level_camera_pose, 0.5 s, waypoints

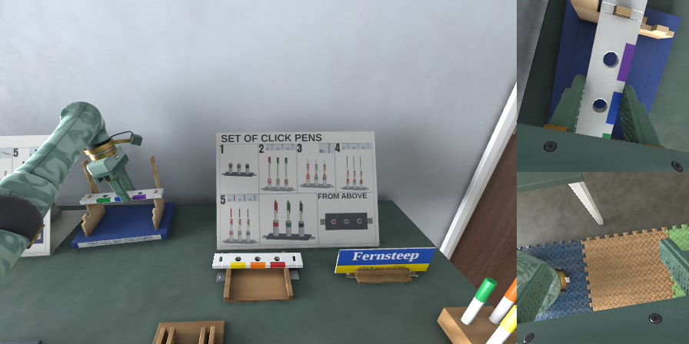R 514 314 -61, -4 91 42, 99 -1 11, 110. L -359 350 561, 23 97 4, 17 1 -99, 35. Base. Head 28 27. Camera 456, 0 45 89, 100 0 0
R628579235496591542599499511110 L410587390523597504517501401035 B500500500 E500500

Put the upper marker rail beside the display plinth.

R628579235496591542599500511110 L410587390523597504517501401045 B500501500
